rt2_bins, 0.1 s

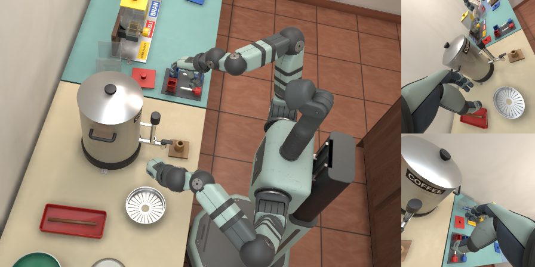R 458 -186 379, 0 0 -100, 90 -43 0, 60, tips 13 3 104, 20 75 105, 6 76 105, -8 34 56. L 447 186 341, 0 0 -100, -70 71 0, 32, tips 12 -17 105, 20 -62 106, 5 -62 105, -8 -34 55. Base. Camera 392 804 1612, -3 -54 -84, -97 -19 15

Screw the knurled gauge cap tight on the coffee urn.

1 128 128 128 128 128 128 64 128 128 128 128 128 128 128 128 128 128 128 128 128 128 128 128 128 128 153 128 128 128 128 128 128 128 128 128 128 128 128 128 128 128
